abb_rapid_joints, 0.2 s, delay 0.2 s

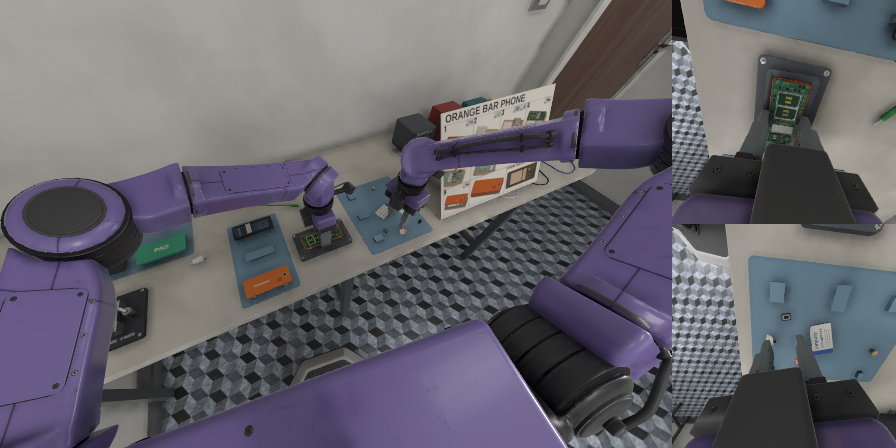R joints 151 48 15 119 -45 -67 -57, 436 -304 902, 0 0 -100, 92 39 0, 33. L joints 107 -1 66 82 88 83 -32, 459 -85 883, 0 0 -100, 99 12 0, 42. Torso joints 705. Base. Head -17 54. Camera 120 -22 1411, 56 -17 -81, -29 -96 0
T_ROB_R: MoveAbsJ [151.3,48.0,14.7,118.8,-45.4,-66.9,-57.4], vmax, fine, tool0;
T_ROB_R: g_MoveTo 33.4;
T_ROB_L: MoveAbsJ [107.3,-0.7,66.2,81.7,88.2,82.9,-32.3], vmax, fine, tool0;
T_ROB_L: g_MoveTo 42.5;
Set_torso [705.4];
Set_base [0.0,0.0,0.0];
Set_head [-17.1,54.4];

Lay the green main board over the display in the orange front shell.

T_ROB_L: MoveAbsJ [107.2,-0.8,66.1,81.6,88.2,82.9,-32.3], vmax, fine, tool0;
T_ROB_L: g_MoveTo 52.5;
Set_base [0.2,0.0,0.0];
